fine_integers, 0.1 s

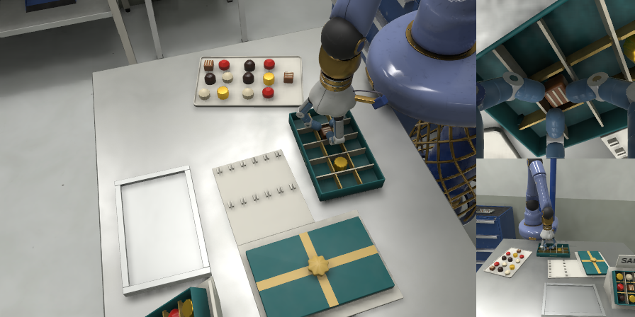R 363 178 922, 0 0 -100, 81 59 0, 23, tips 0 -19 133, 16 9 132, -17 9 132. Camera 581 743 1657, -2 -58 -82, -99 12 -6
36321,17843,92213,14232,27993,-19,2253,0,-1947,13259,1648,937,13197,-1696,937,13230

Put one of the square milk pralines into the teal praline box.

36321,17837,92239,14227,27989,-11,754,0,-1751,13160,1453,828,13097,-1493,835,13125
